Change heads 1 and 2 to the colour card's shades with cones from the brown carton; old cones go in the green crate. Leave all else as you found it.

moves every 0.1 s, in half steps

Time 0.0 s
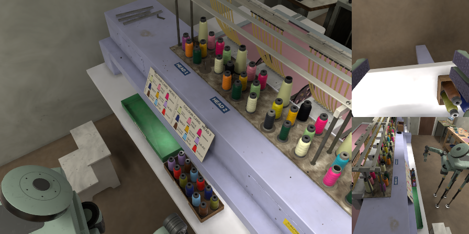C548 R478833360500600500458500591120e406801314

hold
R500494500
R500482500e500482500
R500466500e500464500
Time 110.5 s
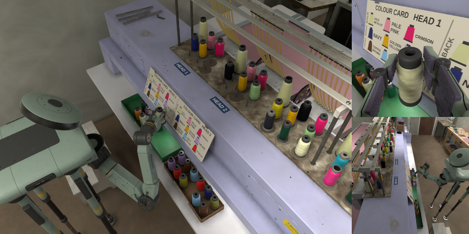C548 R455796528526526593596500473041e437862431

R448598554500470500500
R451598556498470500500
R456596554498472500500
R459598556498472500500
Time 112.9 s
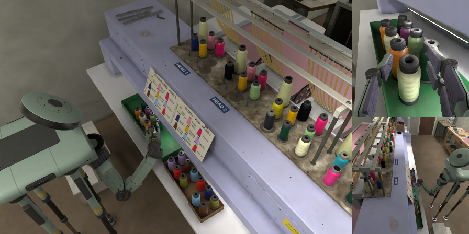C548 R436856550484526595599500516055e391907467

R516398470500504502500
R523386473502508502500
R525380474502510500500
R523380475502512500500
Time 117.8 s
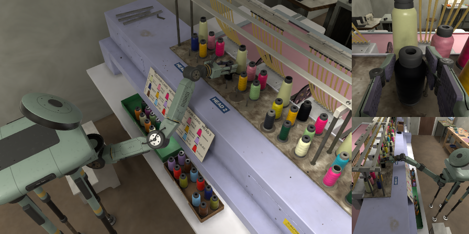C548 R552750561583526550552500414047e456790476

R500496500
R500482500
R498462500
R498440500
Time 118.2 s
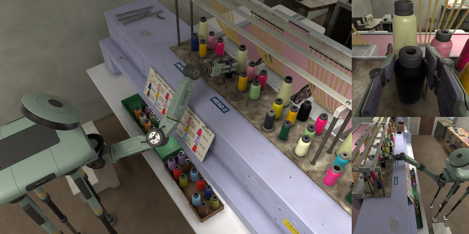C548 R552746561583526550552500414047e455787478

R495428497
R471436482
R443452465
R420474450
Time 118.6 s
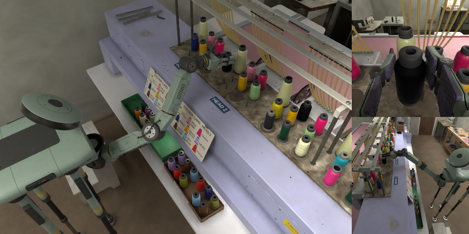C548 R546732557583525550552500414047e451779478

R406492442e507520407
R408500442
R413502445
R434502461
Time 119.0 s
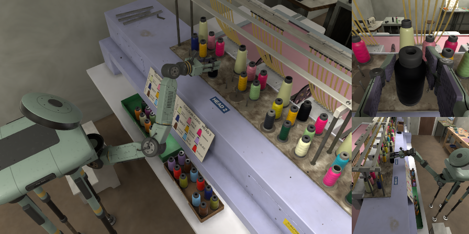C548 R526731545583525550551500414047e451783459

R458502474
R479502488
R493502495
hold
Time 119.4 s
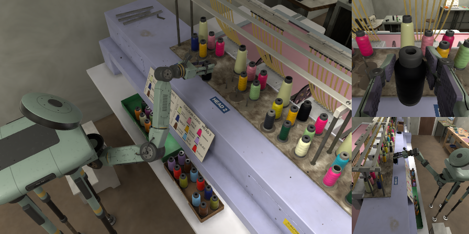C548 R520732542583526550552500414047e451784454

hold
hold
hold
R500498500
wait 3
R480502494500494500500
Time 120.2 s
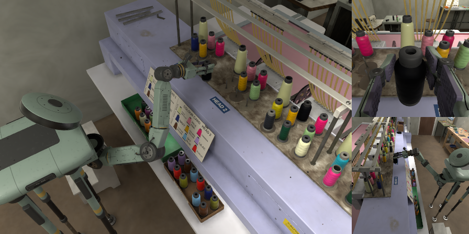C548 R519731542582526550552500415047e451784454

R459504488500486500500
R430508478500478500500
R406514473498470500500
R394522472498466500500e500552453
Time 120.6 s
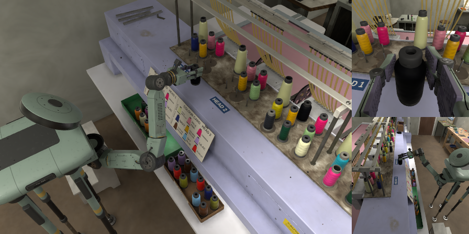C548 R502734537572525564567500425047e450790445

R389530471498462500500
R394544474498462502500
R397558477498464502500
R404572482500466502500
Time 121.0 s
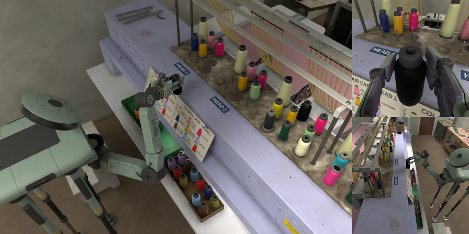C548 R479744531553525581584500445047e450804436

R414584488498466500500
R427596491498470500500
R436606495498474502500e495612495
R447610499498476502500e491620504
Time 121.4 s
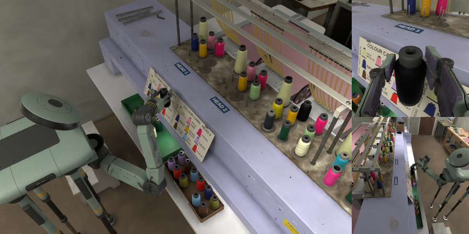C548 R464765529536525590593500463047e449826432

R452614504498478500500
R458618505498480500500
R462618504498482502500
R466620505498484502500
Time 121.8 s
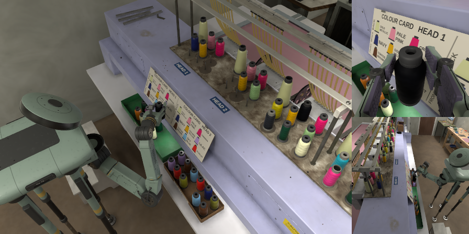C548 R455791530523525594597500476047e442854433

R471618506498486500500
R477618507498488500500
R479618509498488500500
R484622510498490500500
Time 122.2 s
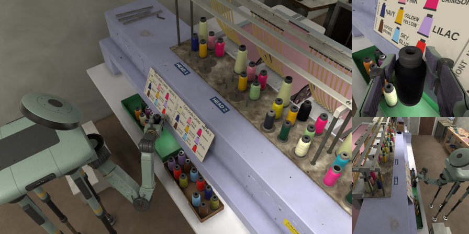C548 R450817532514525596599500485047e425881440

R488620511498494500500
R492616510496496501500
R495610507496496501500
R499596504
